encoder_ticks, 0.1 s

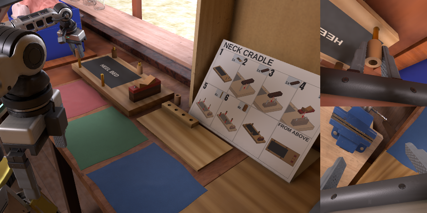R joints 140 46 -101 117 -48 98 -109, 302 -159 1155, 0 0 -100, 0 100 0, 110. L joints 93 138 -82 97 -98 87 -150, 61 687 985, 9 24 -97, -95 31 -1, 25. Torso joints 391. Base. Camera 520 -501 1517, -6 83 -56, 100 8 1
3641,2569,903,3379,1506,3160,806,110,3102,3620,1114,3157,933,3035,346,25,391,0,0,2048

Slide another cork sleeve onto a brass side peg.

3642,2568,904,3377,1507,3161,805,110,3106,3621,1104,3158,929,3028,347,0,391,0,0,2048
